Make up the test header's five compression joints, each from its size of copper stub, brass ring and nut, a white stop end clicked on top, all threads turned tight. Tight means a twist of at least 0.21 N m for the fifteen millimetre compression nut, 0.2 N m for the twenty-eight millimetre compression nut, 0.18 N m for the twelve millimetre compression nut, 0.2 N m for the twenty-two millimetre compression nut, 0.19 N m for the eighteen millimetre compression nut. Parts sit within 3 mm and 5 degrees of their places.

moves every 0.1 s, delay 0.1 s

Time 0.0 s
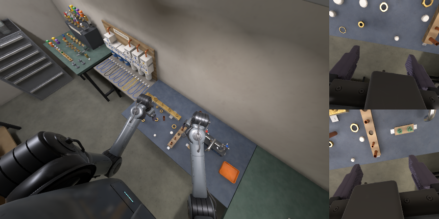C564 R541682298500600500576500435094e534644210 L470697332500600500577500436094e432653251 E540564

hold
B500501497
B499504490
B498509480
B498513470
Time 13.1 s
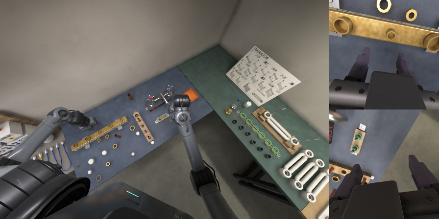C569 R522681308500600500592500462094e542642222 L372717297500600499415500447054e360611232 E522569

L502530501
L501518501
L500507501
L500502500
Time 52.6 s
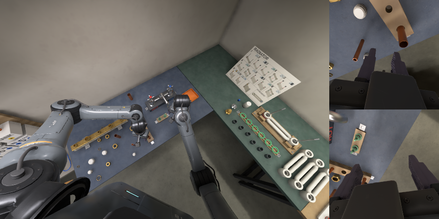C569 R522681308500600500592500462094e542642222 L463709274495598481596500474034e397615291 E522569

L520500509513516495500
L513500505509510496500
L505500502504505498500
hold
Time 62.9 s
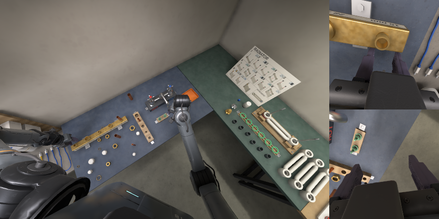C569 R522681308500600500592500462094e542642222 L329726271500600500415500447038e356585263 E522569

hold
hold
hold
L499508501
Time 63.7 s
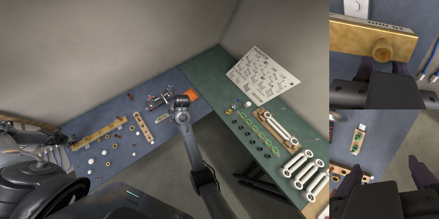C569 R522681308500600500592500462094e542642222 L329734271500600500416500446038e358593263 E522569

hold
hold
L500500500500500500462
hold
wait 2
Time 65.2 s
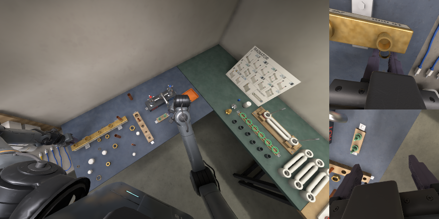C569 R522681308500600500592500462094e542642222 L329724272499600500417500444021e356586263 E522569

L524446511499477499500
L535453516499467499500
L543460520500459499500e498462487
L549469523500453499500
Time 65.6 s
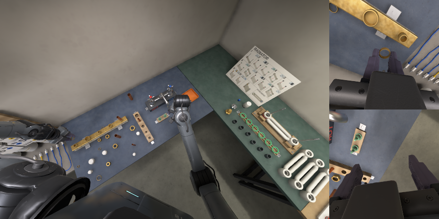C569 R522681308500600500592500462094e542642222 L341701277499600500445500416021e353560260 E522569

L553476524500450499500
L554483525500449500500
L554489525499448500500
L554496525499447499500
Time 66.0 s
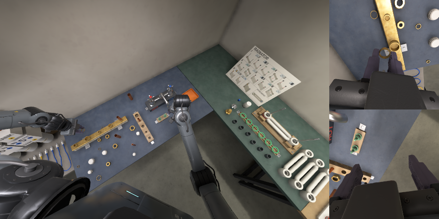C569 R522681308500600500592500462094e542642222 L364691288499600500518500402021e352553257 E522569

L554501525500447500500
L554506525500447500500
L554509525500448500500
L553511525500448500500
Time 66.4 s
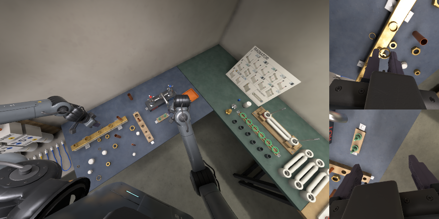C569 R522681308500600500592500462094e542642222 L388692299500600500583500444021e353564262 E522569

L551512524500449500500
L545511521500456500500
L536509517500464500500
L524506511500475500500
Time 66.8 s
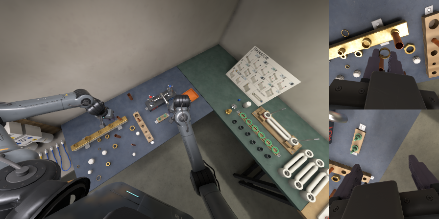C569 R522681308500600500592500462094e542642222 L409697308500600500599500511021e360581273 E522569

L515503507500485500500e509508510
L506502503500493500500
hold
hold
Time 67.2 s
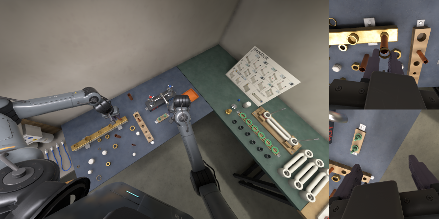C569 R522681308500600500592500462094e542642222 L415699311500600500595500531021e364586278 E522569

hold
hold
L500502500
L500504499
L500504499
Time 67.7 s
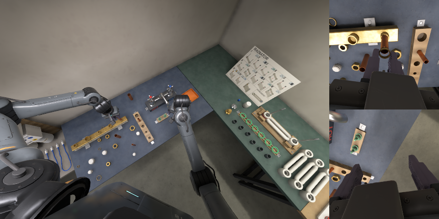C569 R522681308500600500592500462094e542642222 L414699311500600500595500530021e364586278 E522569

L500504500
L500504500
L500504500
L500504500
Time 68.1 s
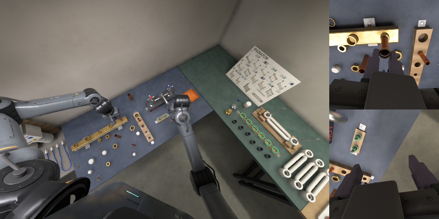C569 R522681308500600500592500462094e542642222 L414701311500600500595500530021e365587278 E522569

L500504500
L500504500
L500503500
L500502500
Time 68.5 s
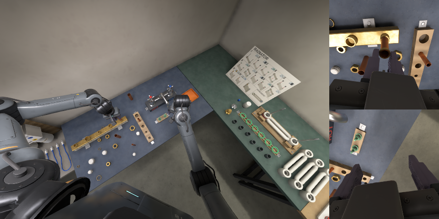C569 R522681308500600500592500462094e542642222 L414703311500600500595500530021e365588278 E522569

hold
hold
hold
L500508500
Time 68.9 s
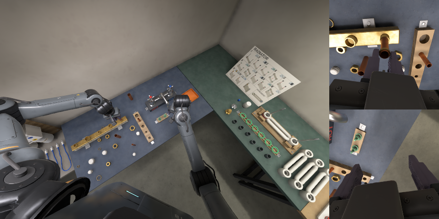C569 R522681308500600500592500462094e542642222 L414703311500600500595500530021e365588278 E522569

L500518500
L501526499
L500528500
L500523500
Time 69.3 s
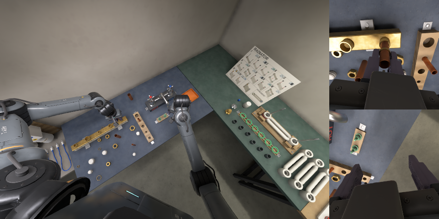C569 R522681308500600500592500462094e542642222 L414712311500600499595500530021e368592279 E522569

L500516500
L500509500
hold
hold
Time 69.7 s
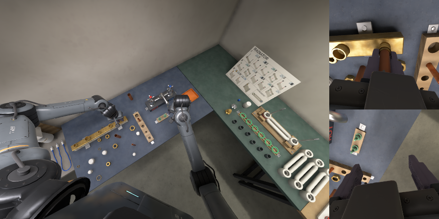C569 R522681308500600500592500462094e542642222 L414718311500600499595500530021e370597280 E522569

L500500500
hold
hold
hold
L500500500500500500510
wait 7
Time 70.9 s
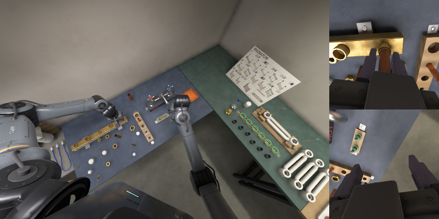C569 R522681308500600500592500462094e542642222 L414718311500600500595500530031e370597280 E522569

L500496500
L500488500
L500476500
L500463501
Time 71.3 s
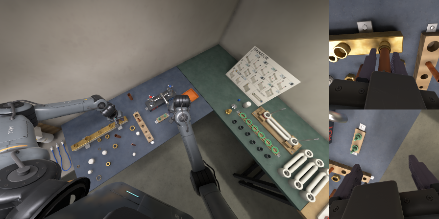C569 R522681308500600500592500462094e542642222 L414715311500600499595500530031e369595279 E522569

L498459499500499500520
L494467495500498500500
L487480486500497500500
L475492472500494500500
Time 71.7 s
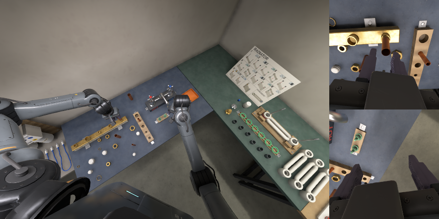C569 R522681308500600500592500462094e542642222 L413700310500600500595500532031e364586277 E522569

L465503462500491500500
L460515458500490500500
L463527461500490500500
L470542468500492500500
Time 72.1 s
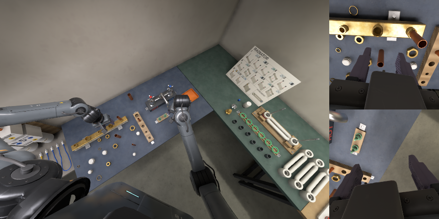C569 R522681308500600500592500462094e542642222 L400701295500600500590500543051e357576268 E522569

L477549476500494500500
L483546481500496500500
L487536487500497500500
L492524492
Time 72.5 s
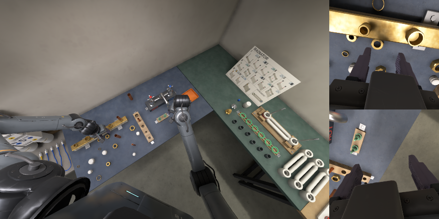C569 R522681308500600500592500462094e542642222 L389720284500600500586500552051e358583268 E522569

L496513495500499500500
L498505498
hold
L500500500
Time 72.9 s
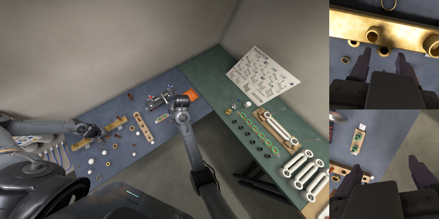C569 R522681308500600500592500462094e542642222 L386727281500600500585500553051e359588268 E522569

hold
L500502500
L500506501
L501511501
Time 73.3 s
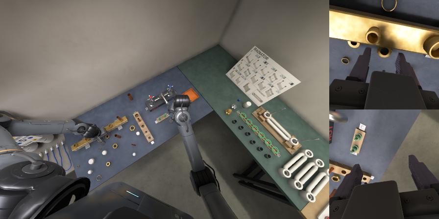C569 R522681308500600500592500462094e542642222 L386728281500600500585500553051e359588268 E522569

L501516500
L500517500e507513504
L500513500
L500507501
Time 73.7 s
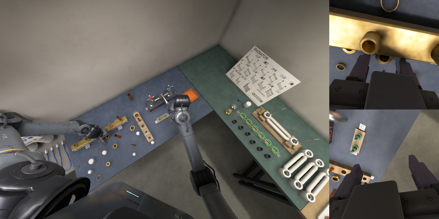C569 R522681308500600500592500462094e542642222 L386734281500600500585500553051e361593269 E522569

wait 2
L500500500500500500460
L500500500500500500460
L500500500500500500460
hold
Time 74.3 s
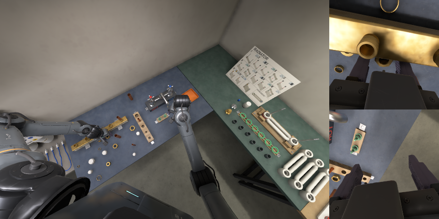C569 R522681308500600500592500462094e542642222 L386736281500600500585500553051e362595269 E522569

hold
L500500500500500500462
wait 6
L500500500500500500518
hold
hold
hold
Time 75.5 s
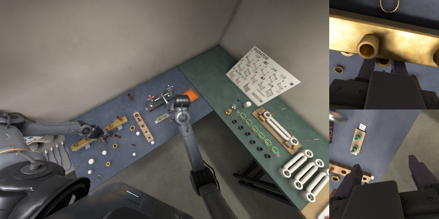C569 R522681308500600500592500462094e542642222 L386736281500600500585500553034e362595269 E522569

hold
hold
hold
hold
L500491500
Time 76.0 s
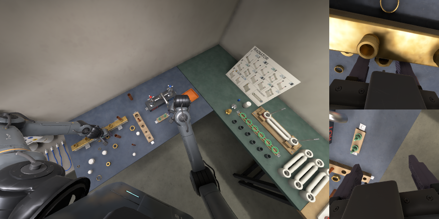C569 R522681308500600500592500462094e542642222 L386736281500600500585500553052e362595269 E522569

L500481500
L499479501
L500484501
L501492500
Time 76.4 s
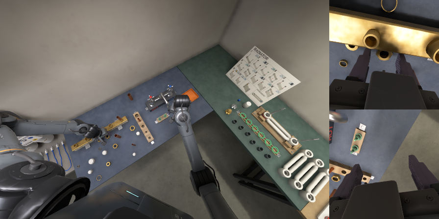C569 R522681308500600500592500462094e542642222 L386729281500600500585500553052e360590268 E522569

hold
hold
L500500500
hold
L500504500
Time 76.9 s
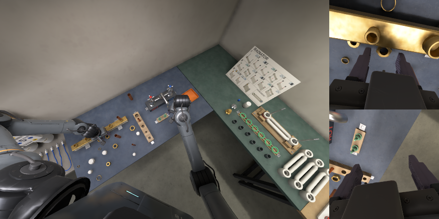C569 R522681308500600500592500462094e542642222 L386727281500600500585500553052e359588268 E522569

L500510500
L500515499
L500518500
L500514500
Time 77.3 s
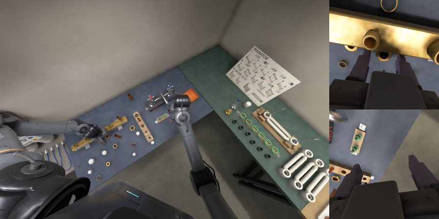C569 R522681308500600500592500462094e542642222 L386732281500600500585500553052e360591268 E522569

L500509500
L500504500
hold
hold
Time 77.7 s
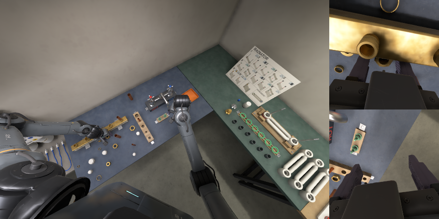C569 R522681308500600500592500462094e542642222 L386736281500600500585500553052e362595269 E522569

L500500500501500500460
L500500500501500500460
L499500500500500500460
hold
L500500501500500500460
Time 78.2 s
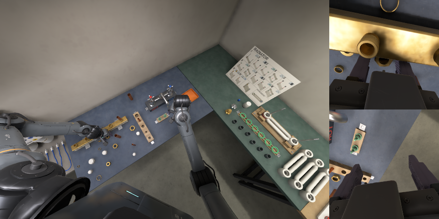C569 R522681308500600500592500462094e542642222 L386736281500600500585500553044e362595269 E522569

L500500500500500500490
L501500500500500500490
L500500500500500500490
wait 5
L500500500500500500518
hold
hold
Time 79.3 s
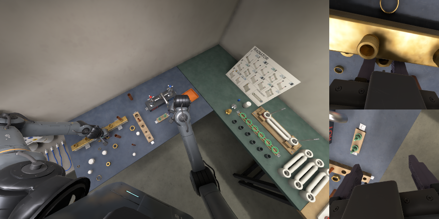C569 R522681308500600500592500462094e542642222 L386736281500600500585500553034e362595269 E522569

hold
hold
hold
hold
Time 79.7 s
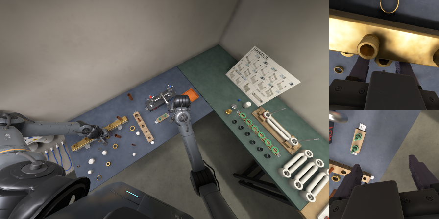C569 R522681308500600500592500462094e542642222 L386736281500600500585500553052e362595269 E522569

hold
L500490500
L500481500
L499480500
L500484500
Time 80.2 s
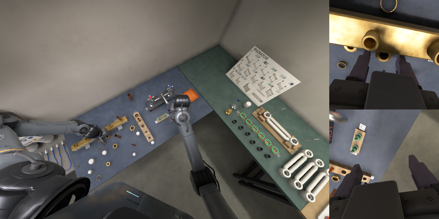C569 R522681308500600500592500462094e542642222 L386730281500600501585500553052e360592268 E522569

L501491500
hold
hold
hold
L500505500
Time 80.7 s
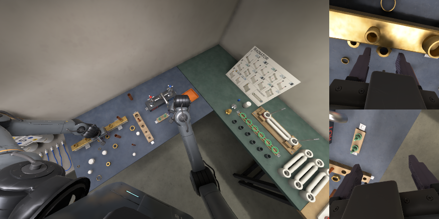C569 R522681308500600500592500462094e542642222 L386727281500600500585500553052e359588268 E522569

L500510500
L500515499
L500518500
L500515500
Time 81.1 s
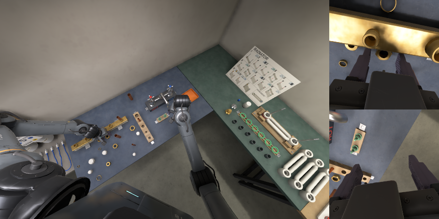C569 R522681308500600500592500462094e542642222 L386731281500600500585500553052e360591268 E522569

L500509499
hold
L499501500
L500500501500500500460
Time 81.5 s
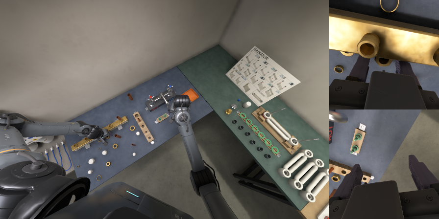C569 R522681308500600500592500462094e542642222 L386736281500600500585500553052e362595268 E522569

L500500501500500500460
L500500500500500500460
L500500500
hold
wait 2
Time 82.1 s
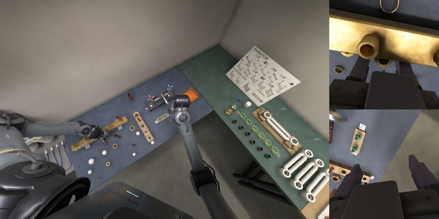C569 R522681308500600500592500462094e542642222 L386736281500600500585500553052e362595268 E522569

L500500500500500500460
L500500500500500500490
L500500500500500500490
L500500500500500500490
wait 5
L500500500500500500518
hold
hold
hold
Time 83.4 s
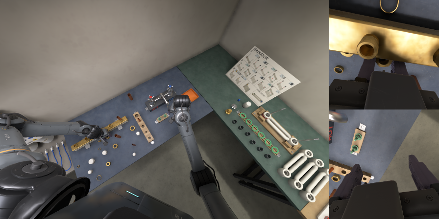C569 R522681308500600500592500462094e542642222 L386736281500600500585500553034e362595268 E522569

hold
hold
hold
hold
L500490500
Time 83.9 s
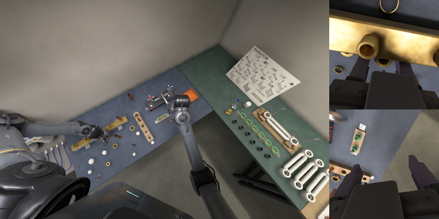C569 R522681308500600500592500462094e542642222 L386736281500600500585500553052e362595268 E522569

L500481500
L499480500
L500484500
L501491500
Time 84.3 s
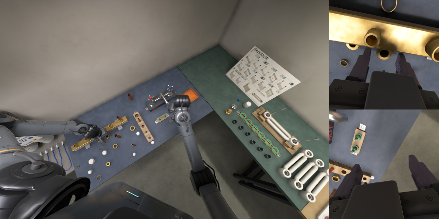C569 R522681308500600500592500462094e542642222 L386729281500600500585500553052e360590268 E522569

hold
hold
hold
L500505500
L500510500
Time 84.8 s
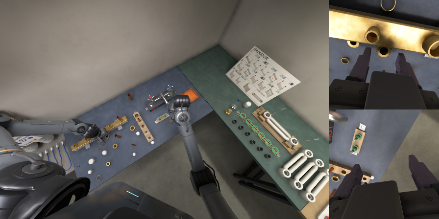C569 R522681308500600500592500462094e542642222 L386727281500600500585500553052e359588268 E522569

L500515500
L500517500
L500514500e506512504
L500509500
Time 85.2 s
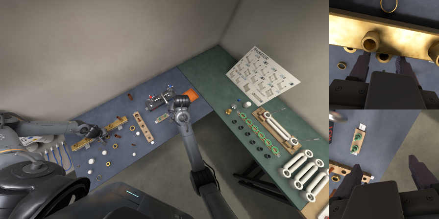C569 R522681308500600500592500462094e542642222 L386733281500600500585500553052e361593268 E522569

L500504501
hold
hold
L500500500500499500460
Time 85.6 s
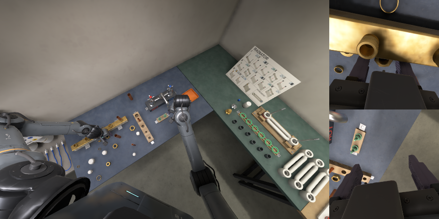C569 R522681308500600500592500462094e542642222 L386735281500600500585500553052e362595269 E522569

L500500500500499500460
L500500500500500500460
hold
hold
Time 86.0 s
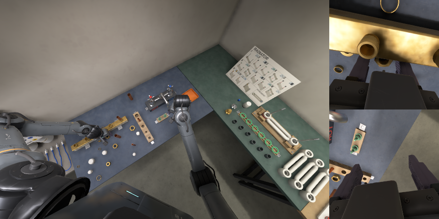C569 R522681308500600500592500462094e542642222 L386735281500600500584500554051e362595269 E522569

L500500500500500500460
L500500500500500500490
L500500500500500500490
L500500500500500500490
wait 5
L500500500500500500518
hold
hold
hold
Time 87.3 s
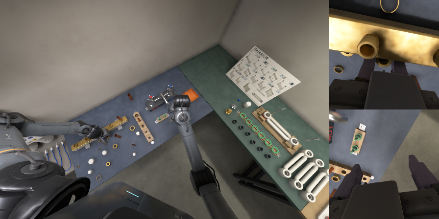C569 R522681308500600500592500462094e542642222 L386735281500600500584500554034e362595269 E522569

hold
hold
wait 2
L500490500
L500481500
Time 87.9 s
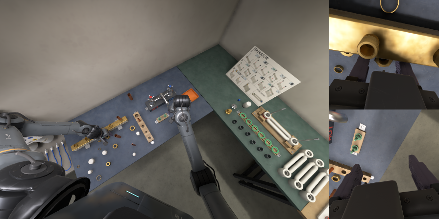C569 R522681308500600500592500462094e542642222 L386735281500600500584500554052e362595269 E522569

L499480500
L500484499
L501491500
hold
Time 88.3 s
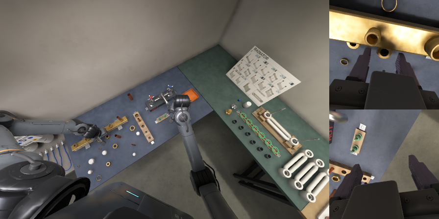C569 R522681308500600500592500462094e542642222 L386728281500600500584500554052e359588268 E522569

hold
hold
L500505500
L500510500
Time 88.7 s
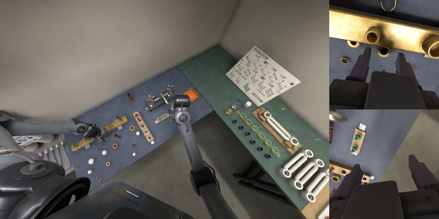C569 R522681308500600500592500462094e542642222 L386727281500600500584500554052e359587268 E522569

L500515499
L500518500
L500515500
L500509500
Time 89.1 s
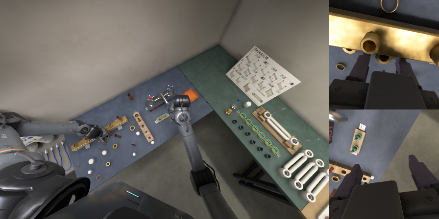C569 R522681308500600500592500462094e542642222 L386734281500600500584500554052e361593269 E522569

L500504500
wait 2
L500499500500500500460
L500500500500500500460
L500500500500500500460
